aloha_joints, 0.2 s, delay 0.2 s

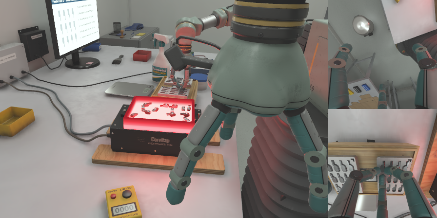R joints 114 68 -123 104 -112 93 133, 443 -430 110, 0 -1 -100, 62 79 0, 10, tips 0 -14 147, 11 7 147, -11 6 146. L joints 135 65 -110 105 -117 135 -100, 399 389 327, 0 0 -100, 0 -100 0, 142, tips 0 82 147, 71 -41 147, -71 -41 147. Torso joints 311. Base. Camera 477 626 517, 4 -89 -45, -100 -5 2
[2.363, 1.136, -1.922, 1.826, -2.036, 2.348, -1.753, 1.00, 0.000, 0.082, 0.147, 0.071, -0.041, 0.147, -0.071, -0.041, 0.147, 1.987, 1.193, -2.146, 1.809, -1.962, 1.619, 2.317, 0.07, 0.000, -0.014, 0.147, 0.011, 0.007, 0.147, -0.011, 0.006, 0.146, 0.311, 0.000, 0.000, 0.000]

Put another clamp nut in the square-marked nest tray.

[2.363, 1.136, -1.922, 1.826, -2.036, 2.348, -1.753, 1.00, 0.000, 0.082, 0.147, 0.071, -0.041, 0.147, -0.071, -0.041, 0.147, 2.010, 1.194, -2.144, 1.811, -1.961, 1.647, 2.304, 0.13, 0.000, -0.017, 0.146, 0.015, 0.009, 0.147, -0.015, 0.009, 0.146, 0.311, 0.000, 0.000, 0.000]
